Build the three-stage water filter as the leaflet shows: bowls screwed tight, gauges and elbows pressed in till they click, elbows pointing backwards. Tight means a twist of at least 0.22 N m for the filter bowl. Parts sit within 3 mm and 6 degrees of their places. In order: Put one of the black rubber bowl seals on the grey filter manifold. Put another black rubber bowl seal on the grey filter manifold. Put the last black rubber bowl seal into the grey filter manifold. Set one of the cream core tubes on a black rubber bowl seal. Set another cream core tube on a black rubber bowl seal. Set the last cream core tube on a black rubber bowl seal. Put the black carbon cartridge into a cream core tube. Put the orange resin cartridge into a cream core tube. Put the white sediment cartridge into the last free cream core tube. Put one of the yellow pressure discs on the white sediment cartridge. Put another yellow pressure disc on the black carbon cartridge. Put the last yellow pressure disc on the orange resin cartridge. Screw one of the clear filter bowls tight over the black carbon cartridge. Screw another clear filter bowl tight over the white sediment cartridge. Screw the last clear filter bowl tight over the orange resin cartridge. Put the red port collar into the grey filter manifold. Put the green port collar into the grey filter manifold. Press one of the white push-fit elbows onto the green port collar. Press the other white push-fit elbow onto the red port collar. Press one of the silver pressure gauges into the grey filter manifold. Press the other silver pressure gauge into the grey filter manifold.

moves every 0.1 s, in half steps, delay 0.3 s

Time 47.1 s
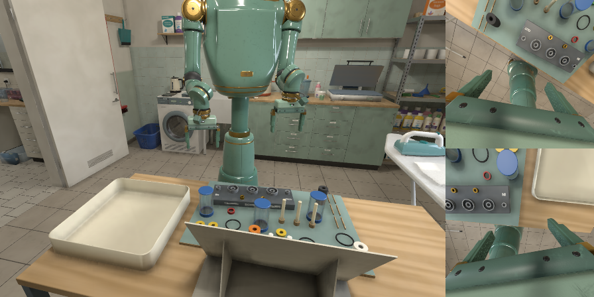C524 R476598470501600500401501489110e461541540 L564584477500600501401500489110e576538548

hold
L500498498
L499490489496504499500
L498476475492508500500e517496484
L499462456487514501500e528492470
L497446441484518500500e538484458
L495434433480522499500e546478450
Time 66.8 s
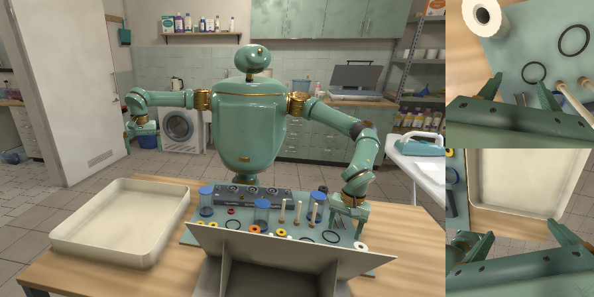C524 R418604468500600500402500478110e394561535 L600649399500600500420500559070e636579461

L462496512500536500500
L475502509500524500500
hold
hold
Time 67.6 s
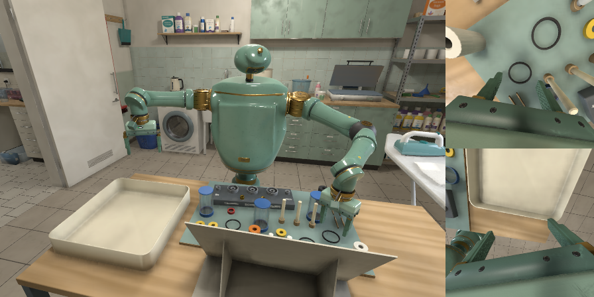C524 R418604468500600500402500478110e394561535 L593646402500600500438500578070e634579460

L502534500
L500518500
hold
L500500502
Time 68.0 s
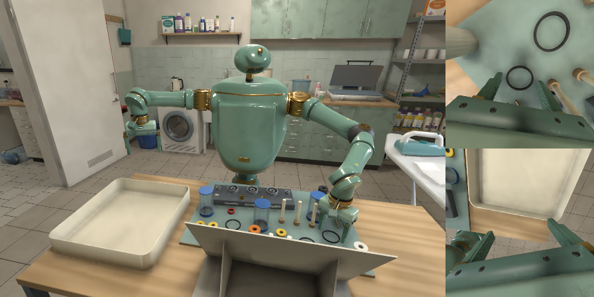C524 R418604468500600500402500478110e394561535 L593655402500600500438500578070e633582460

hold
hold
hold
hold
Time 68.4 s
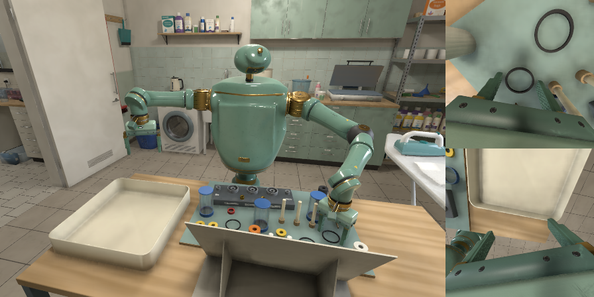C524 R418604468500600500402500478110e394561535 L592656402500600500438500578070e633583460

hold
L502498502500500500460
L500498502500500500460
L500498500500500500471
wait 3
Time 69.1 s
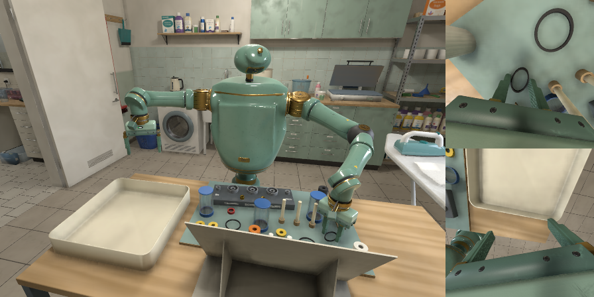C524 R418604468500600500402500478110e394561535 L593656402500600500438500578031e633583460

L500484502500500500495
L500460502
L502430500
L502408500
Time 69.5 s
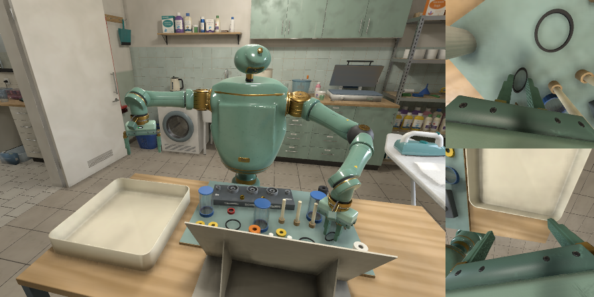C524 R418604468500600500402500478110e394561535 L593656402500600500438500578026e633583460

L497396505
L493394513
L481404529
L464424551
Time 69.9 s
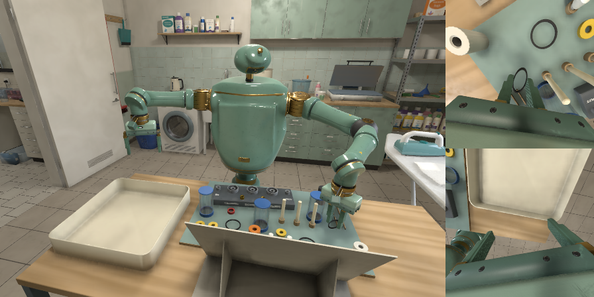C524 R418604468500600500402500478110e394561535 L593640402500600499438501578026e635577460

L449454571
L441488581
L437512586
L437522586
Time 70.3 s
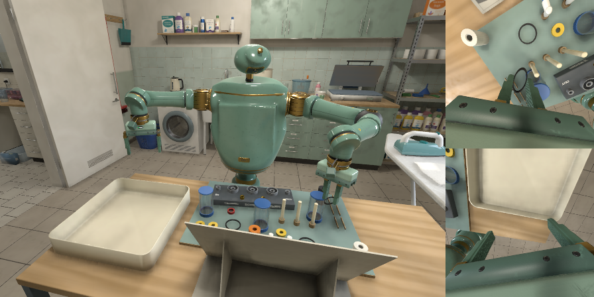C524 R418604468500600500402500478110e394561535 L587621410500600499438501578026e638568461

L438526584
L438528584
L437528586
L437528588
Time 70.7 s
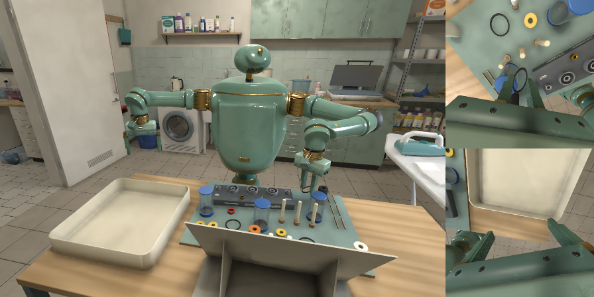C524 R418604468500600500402500478110e394561535 L573624428500600499438501578026e638567461

L440532585
L441538579
L453544563
L473550539
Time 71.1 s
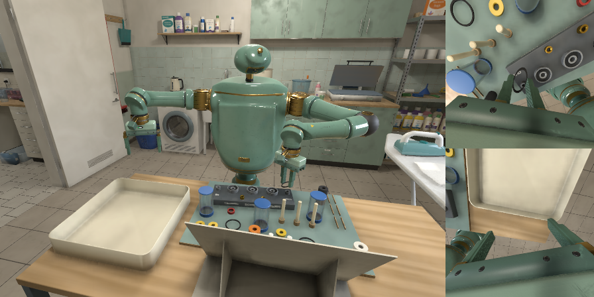C524 R418604468500600500402500478110e394561535 L560630446500600500438501578026e632569457

L488540516
L497518505
L500504502
hold
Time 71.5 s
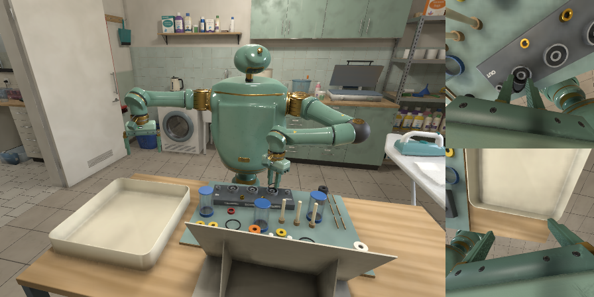C524 R417604468500600500402500478110e394561535 L551640458501600500438500578026e623575452

hold
L502506500
L502514500
L500516500
L500512500
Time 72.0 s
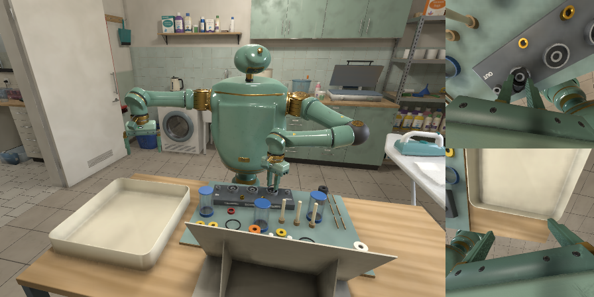C524 R418604468500600500402500478110e394561535 L551641458500600500438500578026e623577453

L500506502
hold
hold
hold
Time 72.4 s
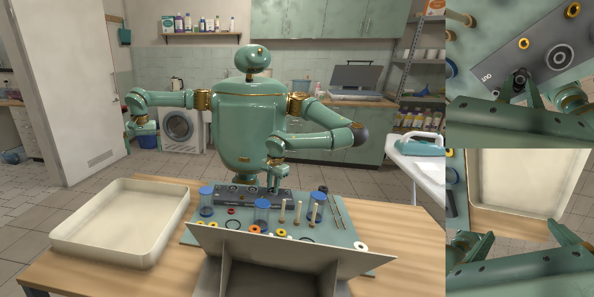C524 R418604468500600500402500478110e394561535 L551644458500600500438500578026e623579453

L500500500500500500536
hold
hold
hold
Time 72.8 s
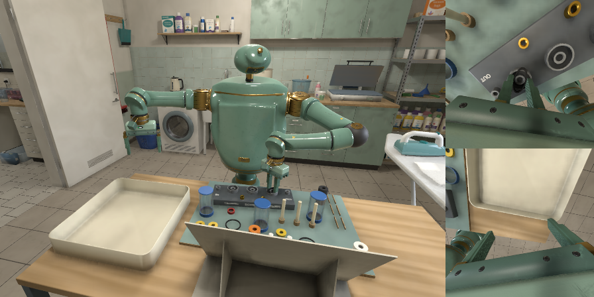C524 R418604468500600500402500478110e394561535 L551644458500600500438500578027e623579453

hold
L502502500
L500506500
L500508500
L500506502
